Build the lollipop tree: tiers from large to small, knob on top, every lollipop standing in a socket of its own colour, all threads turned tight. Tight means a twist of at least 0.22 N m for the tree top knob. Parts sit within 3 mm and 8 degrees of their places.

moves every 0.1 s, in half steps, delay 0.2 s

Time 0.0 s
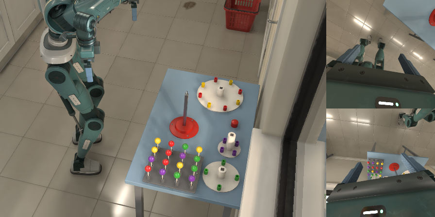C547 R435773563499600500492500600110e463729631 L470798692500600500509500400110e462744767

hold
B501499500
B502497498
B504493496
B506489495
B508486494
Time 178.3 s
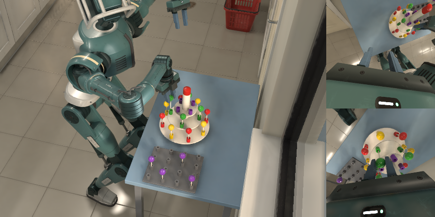C547 R514850598518598497568490573026e475787531 L527807677518591462428486432044e506797761

R506512503488500505500
R501514501
R499522499
R500526500
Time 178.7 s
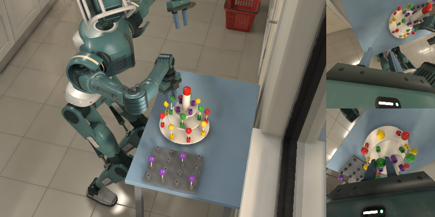C547 R515853598515598490568497573026e479786535 L527807677518591462429485432044e506797761

R500522500
R500516500e503502503
R500510500
hold
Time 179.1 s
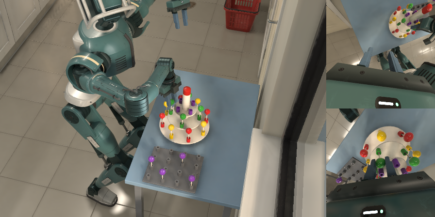C547 R515857598515598490568497573026e480788535 L527807677518591462428486432044e506797761

hold
R500502500500500500511
hold
hold
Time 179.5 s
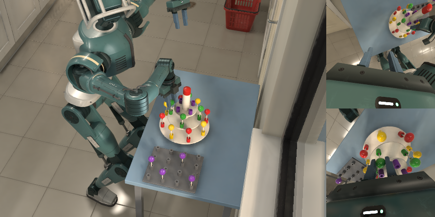C547 R515858598515598490568497573030e480788535 L527807677518591462428486432044e506797761

hold
R500488500
R500468500
R497454497
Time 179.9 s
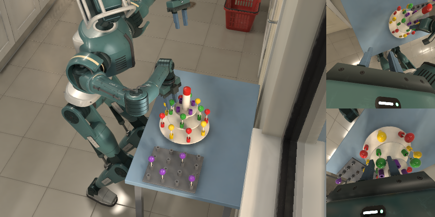C547 R515857598515598490568497573037e480788535 L527807677518591462428485432044e506797761

R496450493500498500500
R487458477500494500500
R474474451500488503500
R471492424500484503504
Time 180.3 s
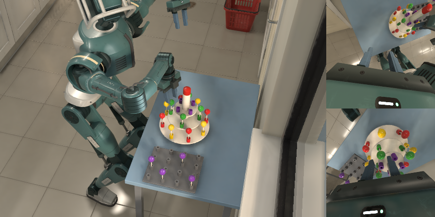C547 R514847596515598490567497575037e476784532 L527807677518591462428485432044e506797761

R480508410499482501500e419516438
R496520404497480503500e423520449
R514528403497478503500
R528536401498478504500
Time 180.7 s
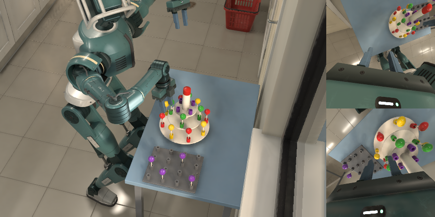C547 R509848577514599492556499583041e459787520 L527807677518591462428485432044e506797760

R537538404498478504500
R541538408499476501500
R543540411497476500500
R542538415497480500500
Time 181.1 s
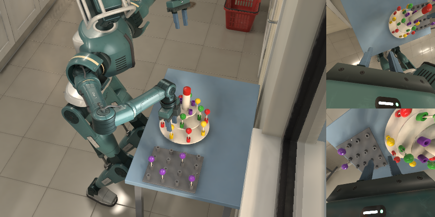C547 R517856556512599494541500591041e450794514 L527807677518591462428485432044e506797760

R537536425499484501500
R529532440499486501500e503506500
R520528457499490501500
R514530477499494499500
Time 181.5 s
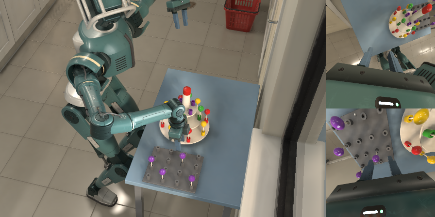C547 R524864540511599495528501596041e449798514 L527807677518591462428486432044e506797760

R505542493499496499500
R501544499
R500538500500498500500
R499526501
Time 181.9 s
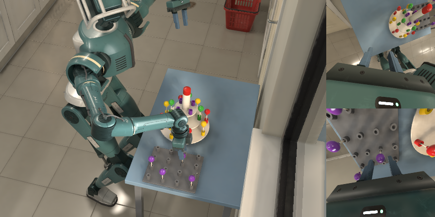C547 R526873537512599495525502597041e451801514 L527807677518591462428486432044e506797760

R500510500
hold
hold
R500500500500500500460
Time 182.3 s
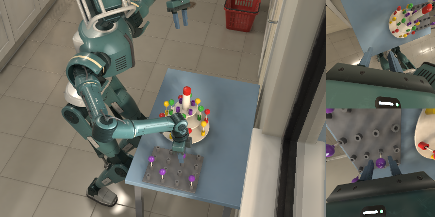C547 R526876537512599495524502597041e451802514 L527807677518591462428485432044e506797760

hold
hold
hold
hold
hold
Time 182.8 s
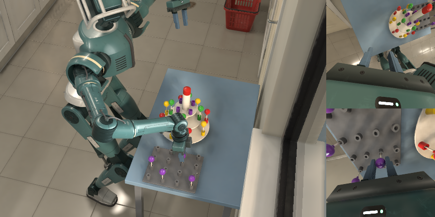C547 R526876537512599495524502597026e451802514 L527807677518591462428485432044e506797760

R500488500
R500468500
R500448503500498500500
R500438511500494500500
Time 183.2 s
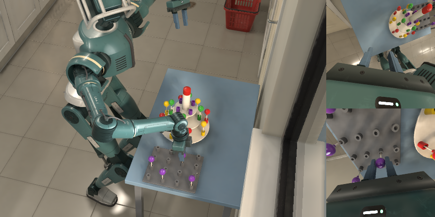C547 R526873537512599495524502597026e450801514 L527807677518591462428485432044e506797760

R497428527500490500500
R497420547500484500500
R494414562500478500500
R493414569500476503500e516458512
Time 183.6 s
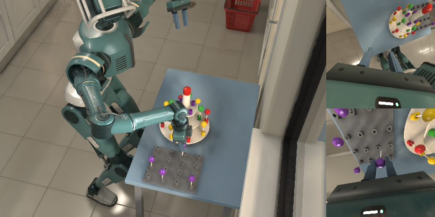C547 R525857543512599496516502599026e450796514 L527807677518591462428486432044e506797760

R493418575500476503500e525454518
R492426580500476500500
R492438589500476500500
R492454597501476501500
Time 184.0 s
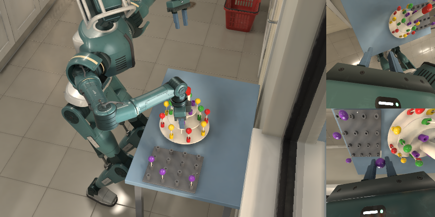C547 R524839559512599498498502600026e455787518 L527807677518591462428486432044e506797760

R492472597501478501500
R492490594501480499500
R492502580501484499500e537486528
R493510558501488499500
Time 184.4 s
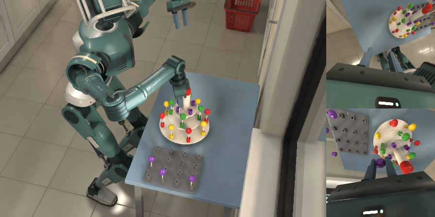C547 R522832580512599500482502598026e465782524 L527807677518591462428486432044e506797760

R497516532500494500500
R499522514500496500500
R500520503
hold
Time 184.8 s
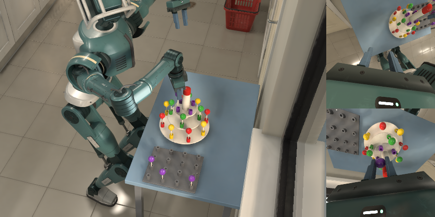C547 R522835588513599501475502597026e469781528 L527807677518591462428486432044e506797760

hold
R500500500
hold
R503502500
R507506499501500501500
R508510500
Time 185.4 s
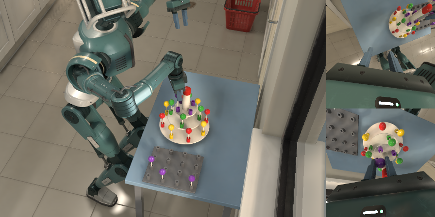C547 R522837588513599501475502597026e469782527 L527807677518591462428486432044e506797760

R506514500
R500518500
R497524500
R500524500
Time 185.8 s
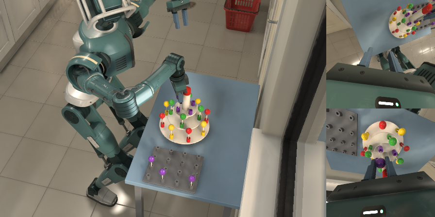C547 R523840588512599502475501597026e470784528 L527807677518591462428485432044e506797760

R501520499
R500514500
hold
hold
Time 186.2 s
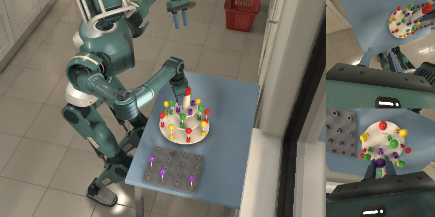C547 R523844588512599502475501597026e471786527 L527807677518591462428485432044e506797760

R500502500499500501511
hold
hold
hold
R500496500
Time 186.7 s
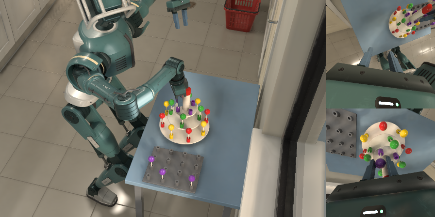C547 R523845588511599501475502597037e471786527 L527807677518591462428485432044e506797760

R500480500
R501462499
R500454497500504500500
R497456494501508501500e490474501
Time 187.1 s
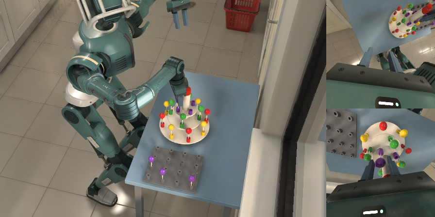C547 R523842588511599501475501597037e470784528 L527807677518591462428485432044e506797760

R488472478501514501500
R478490458501522501504
R469506442503528503500
R465512435504534504500
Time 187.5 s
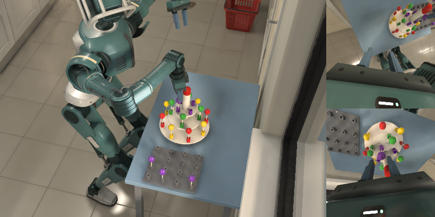C547 R521834585511599501483501599037e466781525 L527807677518591462428485432044e506797761

R467516438503534506500
R469520439503534506500
R470524441501536504500
R470526443501536504500e449512479
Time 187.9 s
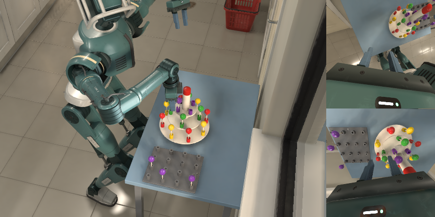C547 R514837571508600501508498600041e453785517 L527807677518591462428485432044e506797761

R471528448501534504500
R472528449501536504500
R474532448501536504500
R475536449501534504500
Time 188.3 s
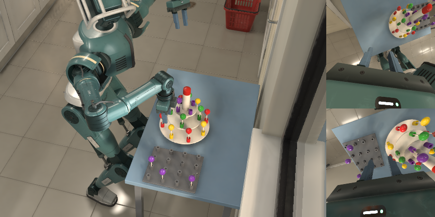C547 R507843559506600500535498594041e442789513 L527807677518591462428485432044e506797760

R474538451500534506500
R474540451500536506500
R474542451500536503500
R474544451500534503500
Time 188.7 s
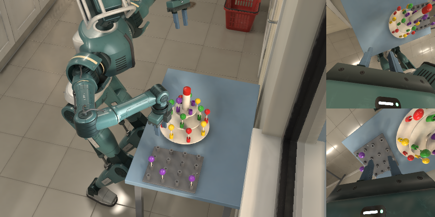C547 R501850548502600500559499581041e433794511 L527807677518591462428485432044e506797760

R474544451498532504500
R477544454498530504500
R480542464500526503500
R486538472500520503500
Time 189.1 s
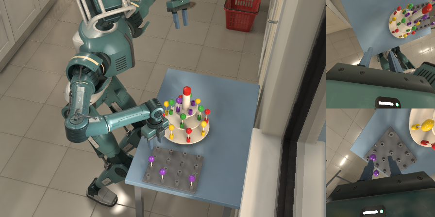C547 R495860537499600499578501563041e425799510 L527807677518591462428485432044e506797760

R491544484499514501500e494504500
R497550497500508500500
R500544500
R500532500
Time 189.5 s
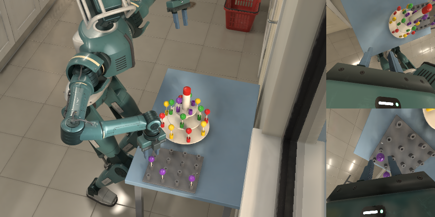C547 R492870532498600499586502551041e423801510 L527807677518591462428486432044e506796761

R500514500
hold
hold
R500500500500500500460
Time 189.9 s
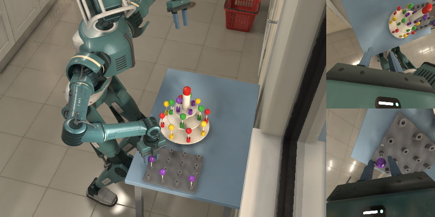C547 R492876532498600499586502551041e424802510 L527807677518591462428485432044e506797761

hold
hold
hold
hold
hold
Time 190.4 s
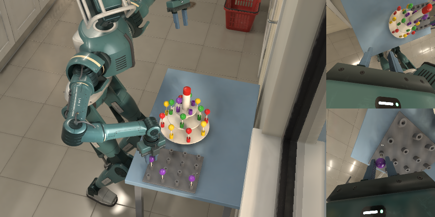C547 R492876532498600499586502551026e424802510 L527807677518591462428485432044e506796761

R500488500
R500470500
R501458501
R503456503
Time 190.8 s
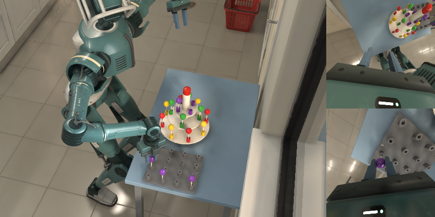C547 R492874532498600499586502551025e423801510 L527807677518591462428486432044e506796761

R505454517
R508452541
R514452566
R519450580e549468504
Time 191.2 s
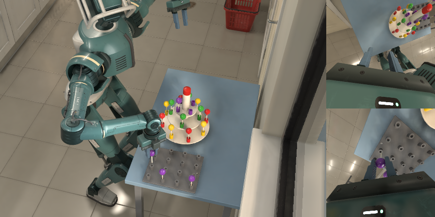C547 R493864535498600499586502551025e424799510 L527807677518591462428486432044e506796761

R519450586
R519448589
R519450589
R520454587
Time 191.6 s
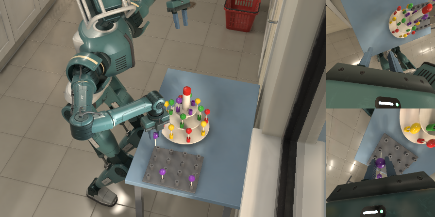C547 R497852552498600498586502551025e438792512 L527807677518591462428486432044e506797760

R522454589e576460533
R524454589e575454540
R530456586
R534458588
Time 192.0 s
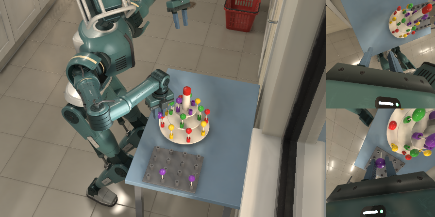C547 R502842572498600498586502550025e454783518 L527807677518591462428486432044e506797760

R543464585
R552474577
R561484566
R563494551e553490555
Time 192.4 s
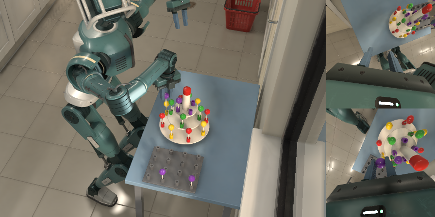C547 R511833591499600498586502550025e471777531 L527807677518591462429486432044e506797760

R555504536
R539510524
R525518515
R510522505
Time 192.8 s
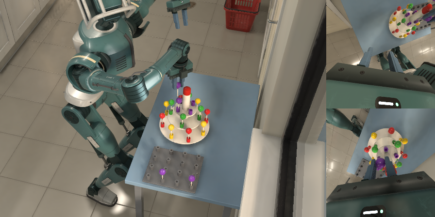C547 R523833601498600498586502550025e481776541 L527807677518591462428486432044e506797760

R503520500
hold
hold
hold
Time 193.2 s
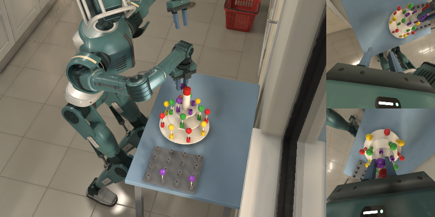C547 R525837602499600498586502550025e482778542 L527807677518591462428486432044e506797760

R500502497501500501500
R500508494501500504500
R500512497
R500516500
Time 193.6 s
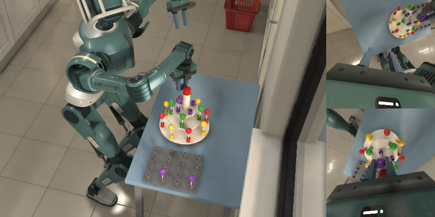C547 R525837602497600499586503550025e482779542 L527807677518591462428486432044e506797760

R500520500
R499524499
R499524499
R500518500
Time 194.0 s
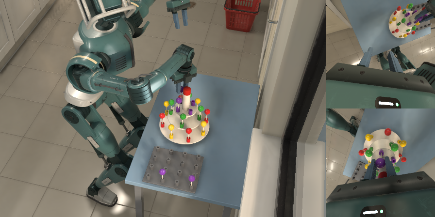C547 R525842602497600499586503550025e483781541 L527807677518591462428485432044e506797760

hold
R500502500
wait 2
R500502500500500500511
hold
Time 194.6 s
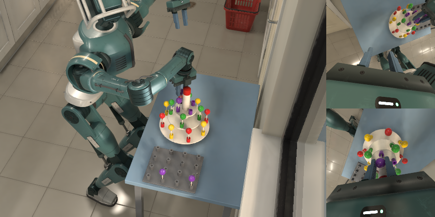C547 R525844602497600499586503550025e483782541 L527807677518591462428486432044e506797760

hold
hold
R500488500
R501466499
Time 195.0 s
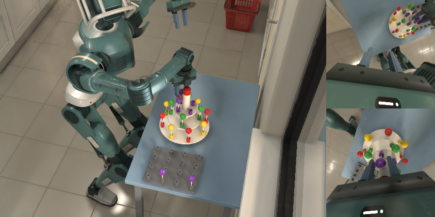C547 R525844602497600499586503550036e483782541 L527807677518591462428485432044e506797760

R500454500500502500500
R497454500500506500500
R479462495500510500500
R451474485500518500500e466474474
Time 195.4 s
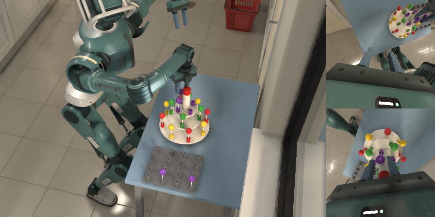C547 R525837602497600499587503549036e482778542 L527807677518591462428486432044e506797760

R423484478500526500505
R405492473499532501500
R399500467499536501500
R400506456499540501500
